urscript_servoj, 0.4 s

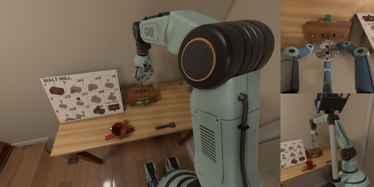R joints -10 21 77 -2 72 -49, 523 91 1035, 0 -1 -100, 50 87 -1, 50, tips 0 -33 146, 28 16 146, -29 16 146. Torso joints 215. Base. Camera 51 196 1457, 62 -12 -77, -19 -98 0
servoj([-0.1785, 0.3738, 1.3416, -0.0390, 1.2545, -0.8635])
rq_move(165)
set_thumb([0.000, -0.033, 0.146])
set_index([0.028, 0.016, 0.146])
set_middle([-0.029, 0.016, 0.146])
set_torso([0.215])
set_base([0.000, 0.000, 0.0000])

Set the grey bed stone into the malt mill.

servoj([-0.1851, 0.3844, 1.3354, -0.0338, 1.2468, -0.8634])
rq_move(192)
set_thumb([0.000, -0.016, 0.140])
set_index([0.008, 0.004, 0.137])
set_middle([-0.008, 0.004, 0.137])
set_base([0.000, 0.000, 0.0001])
